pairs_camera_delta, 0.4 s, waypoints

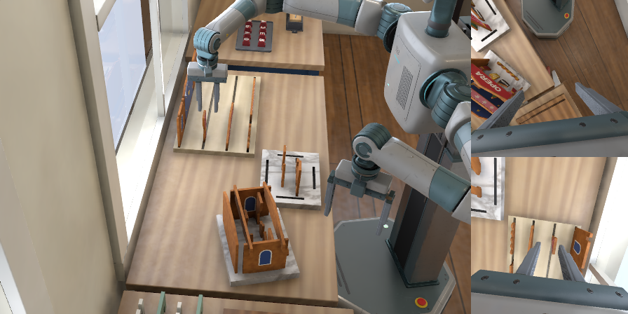R -94 -171 1996, -2 76 65, -100 -7 5, 44. L 303 161 1488, -3 76 65, 89 32 -33, 128. Base. Camera 1343, 3 -76 -65

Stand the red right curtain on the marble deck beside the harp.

R: position x=-14 y=-6 z=+11 rotation rx=+0.2 ry=-0.3 rz=+0.3 | L: position x=+0 y=+0 z=+0 | base forward=+0 left=+0 turn_left=+0.0
